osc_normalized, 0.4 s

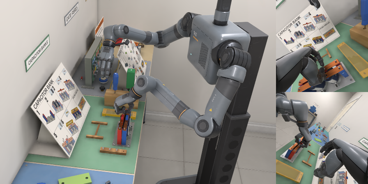R 527 -190 244, 9 19 -98, 42 88 21, 59, tips 17 9 124, 27 84 125, 6 84 125, -13 40 66. L 477 -21 103, -4 -3 -100, -96 27 3, 0, tips 18 -35 108, 25 -54 109, 6 -44 72, -13 -40 64. Base. Camera 799 1281 1056, -25 -82 -52, -97 25 6

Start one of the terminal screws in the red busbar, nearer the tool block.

[0.000, 0.000, 0.000, 0.000, 0.000, 0.000, -0.23, 0.000, 0.000, 0.000, 0.000, 0.000, 0.000, 0.000, 0.000, 0.000, 0.000, 0.000, 0.000, -0.006, 0.003, -0.021, 0.000, 0.000, 0.000, 1.00, 0.000, 0.000, 0.000, 0.000, 0.000, 0.000, 0.000, 0.000, 0.000, 0.000, 0.000, 0.000, 0.000, 0.000, 0.000]
